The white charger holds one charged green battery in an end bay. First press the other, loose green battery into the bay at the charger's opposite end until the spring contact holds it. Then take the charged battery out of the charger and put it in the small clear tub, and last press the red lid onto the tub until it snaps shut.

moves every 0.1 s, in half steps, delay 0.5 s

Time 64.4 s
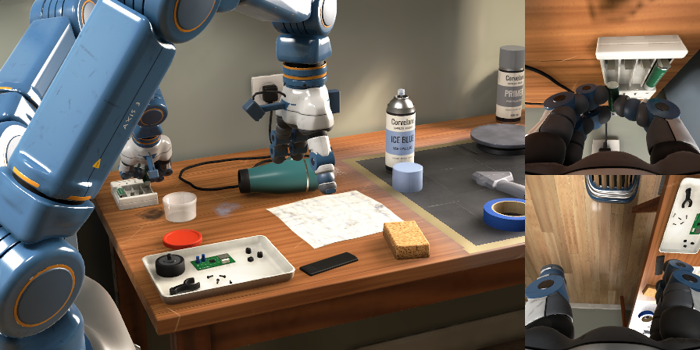C520 R510602541500600500466500594115t500428616i515570617m485570617e471529476 L431658697486588546406503466004t500513606i515487609m485487610e410564617

Li500514488
hold
L498500500500500500500
L498500500
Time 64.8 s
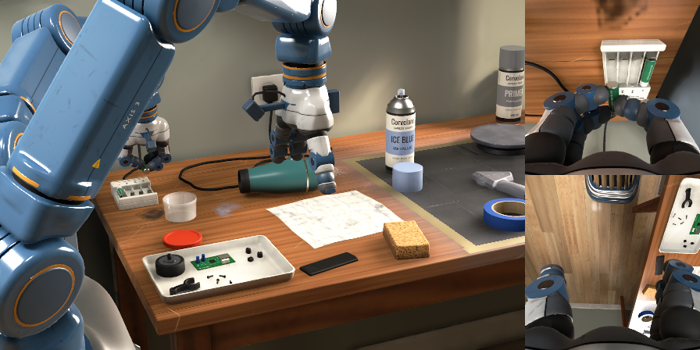C520 R510602541500600500466500594115t500428616i515570617m485570617e471529476 L431653698494598518406501465004t500513606i515487609m485487610e406574622

hold
Lm500513489
hold
hold
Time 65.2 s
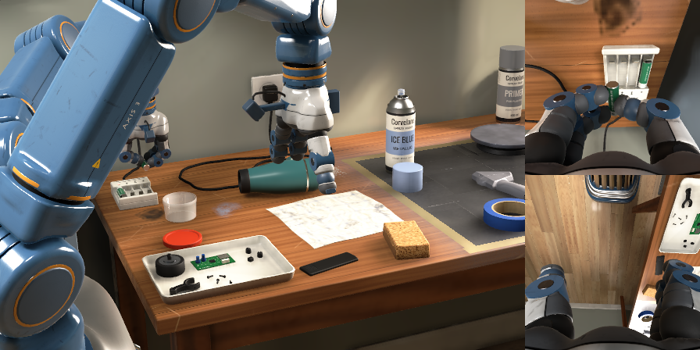C520 R510602541500600500466500594115t500428616i515570617m485570617e471529476 L431653698495599513406500465004t500513606i515487609m485487610e406575622

L507496491498500500500
L515494481496500498500
L528492466496500498500
L537490455494500496500
L544488449490500497500
L546488449490500497500
